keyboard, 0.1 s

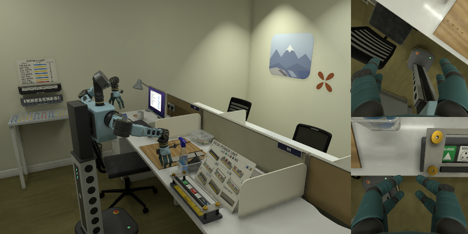R -78 789 1566, 8 100 3, 44 -1 -90, 24, tips 19 -20 131, 19 20 131, -19 20 131, -19 -20 131. L -522 545 2207, 0 100 1, 83 1 -56, 112, tips 19 66 131, 19 -66 131, -19 -66 131, -19 66 131. Base. Camera 1672, -1 28 96, 100 2 0

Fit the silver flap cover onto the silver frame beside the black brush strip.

R> a9 f2 w21
